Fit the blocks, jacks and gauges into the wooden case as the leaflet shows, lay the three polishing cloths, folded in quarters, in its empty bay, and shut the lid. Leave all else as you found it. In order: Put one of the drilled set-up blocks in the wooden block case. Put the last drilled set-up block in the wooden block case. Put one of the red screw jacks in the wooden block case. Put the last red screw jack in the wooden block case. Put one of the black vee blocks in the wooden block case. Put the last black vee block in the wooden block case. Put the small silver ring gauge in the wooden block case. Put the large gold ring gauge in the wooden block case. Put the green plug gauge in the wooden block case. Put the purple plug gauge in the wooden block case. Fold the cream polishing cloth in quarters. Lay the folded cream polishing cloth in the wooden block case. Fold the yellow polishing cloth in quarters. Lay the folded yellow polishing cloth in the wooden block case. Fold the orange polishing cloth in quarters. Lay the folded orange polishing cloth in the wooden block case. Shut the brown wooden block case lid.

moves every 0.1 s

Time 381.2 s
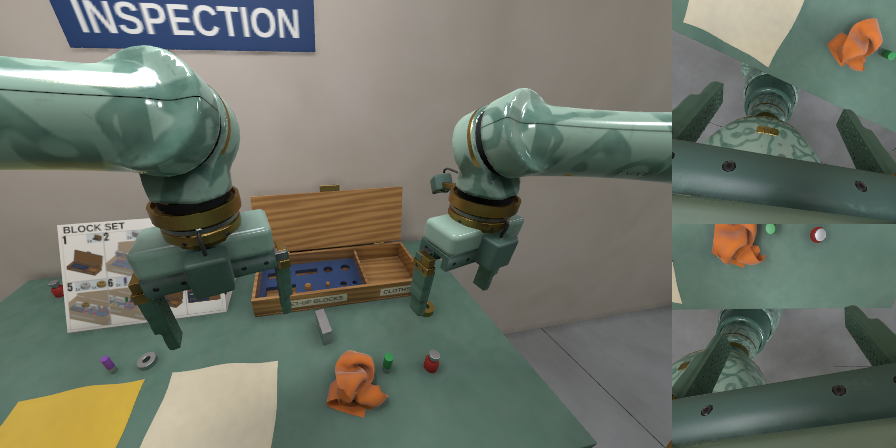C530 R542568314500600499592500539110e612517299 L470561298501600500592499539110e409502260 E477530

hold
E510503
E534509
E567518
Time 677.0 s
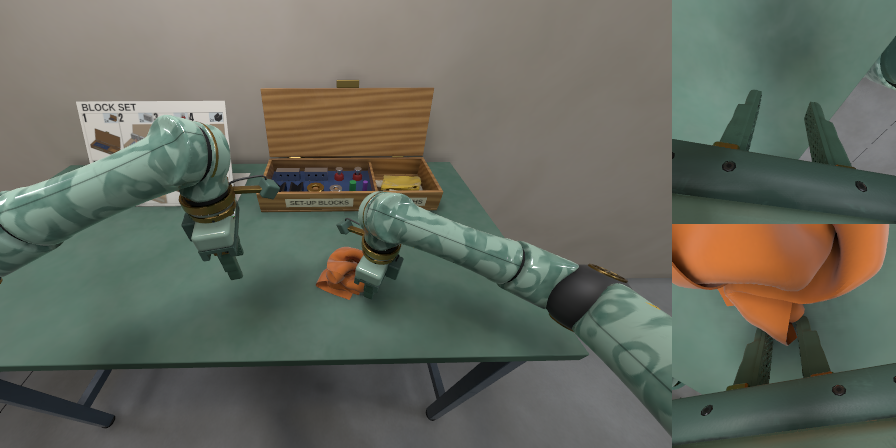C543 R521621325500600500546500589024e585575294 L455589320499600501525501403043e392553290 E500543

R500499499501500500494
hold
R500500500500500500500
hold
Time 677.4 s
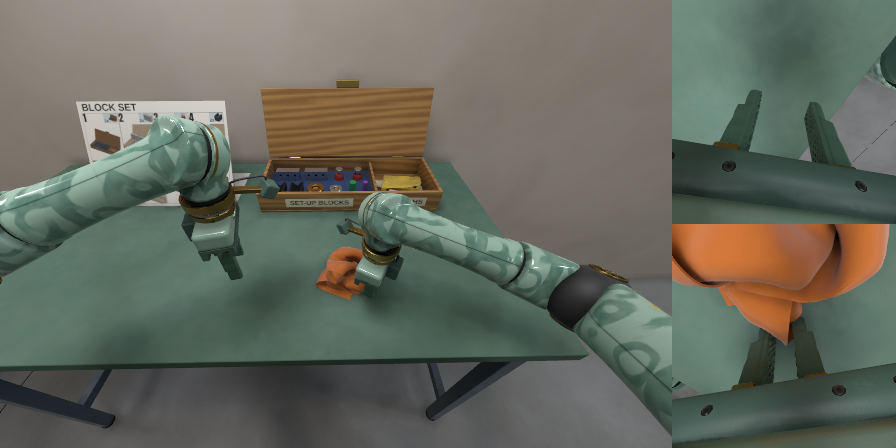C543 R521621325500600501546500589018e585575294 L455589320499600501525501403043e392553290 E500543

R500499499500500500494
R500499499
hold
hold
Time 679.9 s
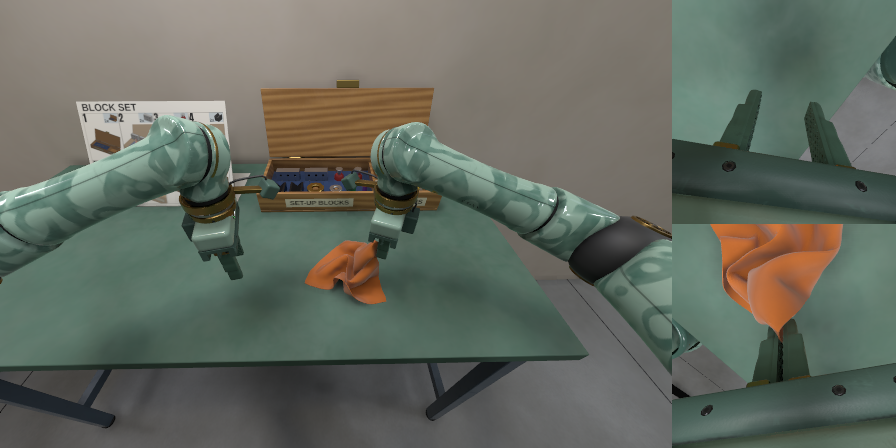C543 R525596332500600499536501593002e587558300 L455589320499600501525501403043e392553290 E500543

R504480507500496500500e499489503
R505480507501495499500
R505480507501495499500
R504480507500496500500
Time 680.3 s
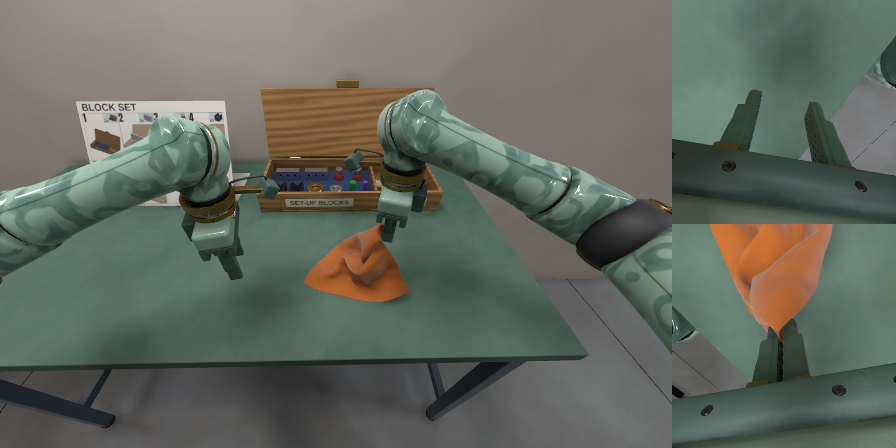C543 R527588335500600500529500596002e587552301 L455589320499600501525501403043e392553290 E500543

R504480506500496500500
R504481506500496500500
R503488504500497500500
hold
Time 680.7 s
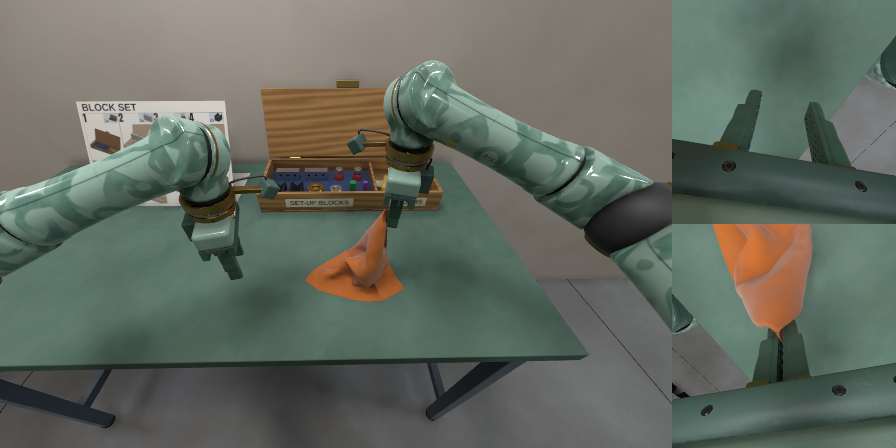C543 R528582337500600500525500597002e587547302 L455589320499600501525501403043e392553290 E500543

hold
hold
hold
hold
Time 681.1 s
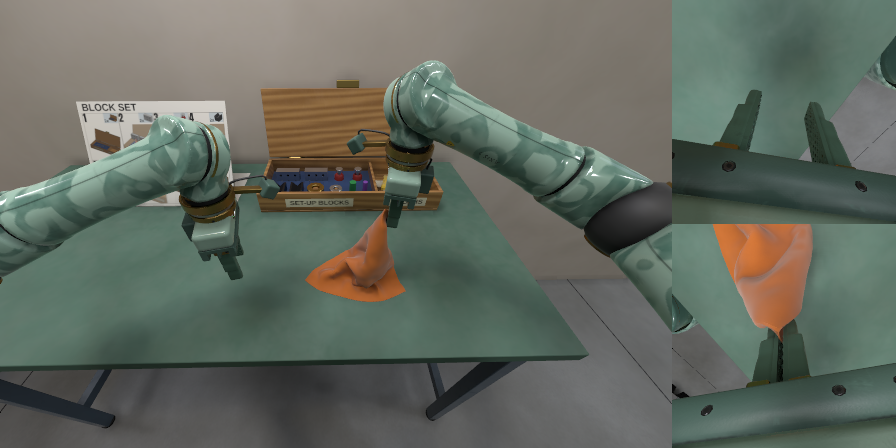C543 R528582337500600500525500597002e587547302 L455589320499600501525501403043e392553290 E500543

hold
hold
hold
hold
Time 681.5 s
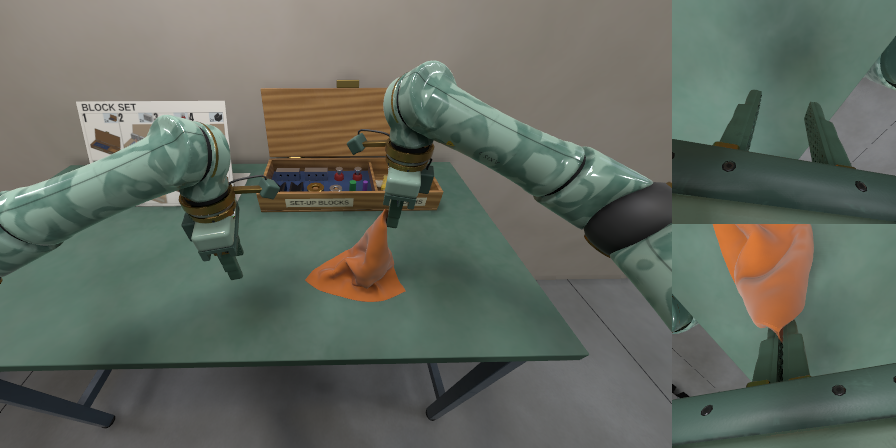C543 R528582337500600500525500597002e587547302 L455589320499600501525501403043e392553290 E500543

hold
hold
hold
hold
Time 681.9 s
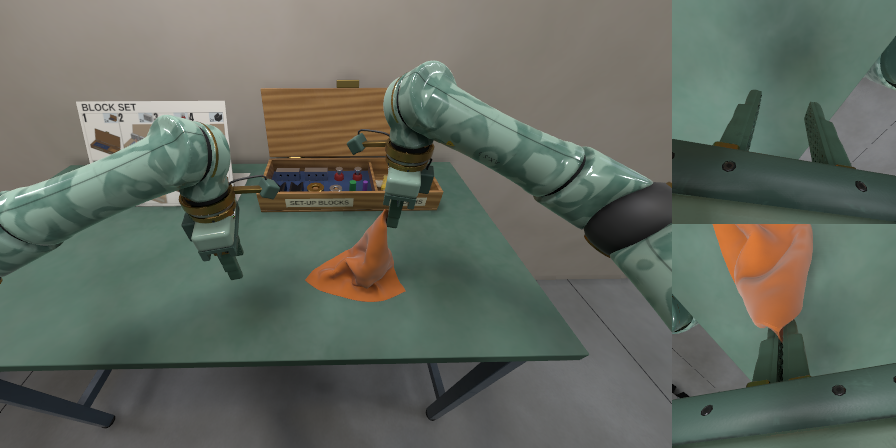C543 R528582337500600500525500597002e587547302 L455589320499600501525501403043e392553290 E500543

hold
hold
hold
hold
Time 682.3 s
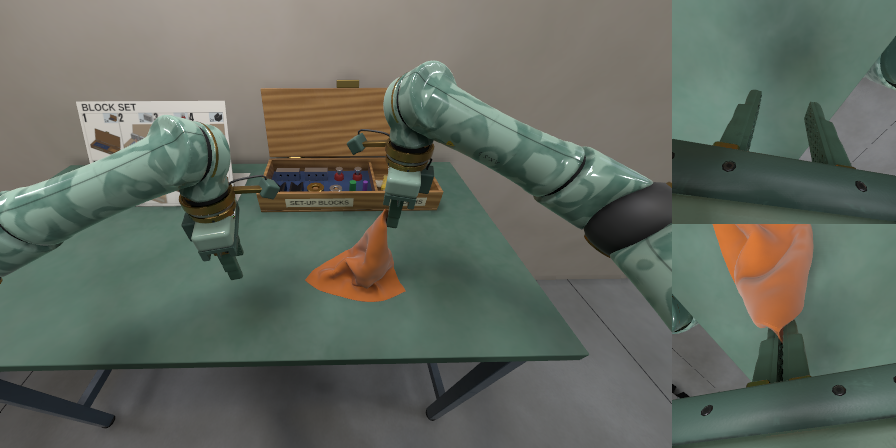C543 R528582337500600500525500597002e587547302 L455589320499600501525501403043e392553290 E500543

hold
hold
hold
R505502508501497500500
R511505516502494500500
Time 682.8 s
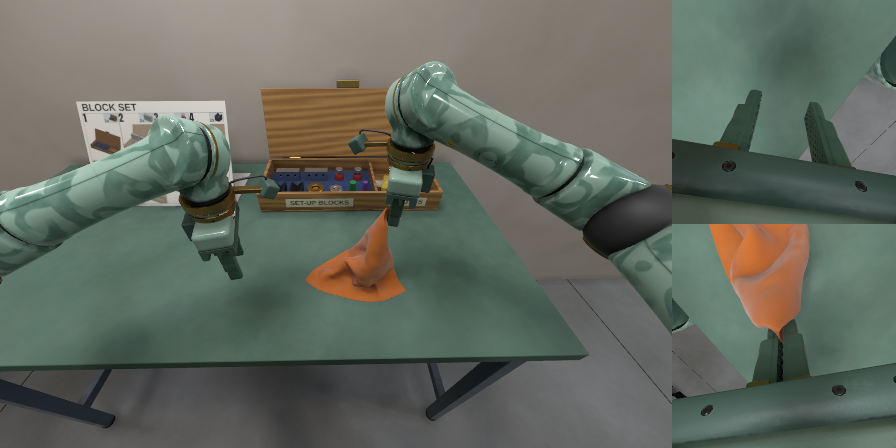C543 R530583340500600500522500598002e587548302 L455589320500600501525501403043e392553290 E500543

R513506519502492500500
R513506519503492500500
R512506519503492499500e500507499
R512506519503493499500
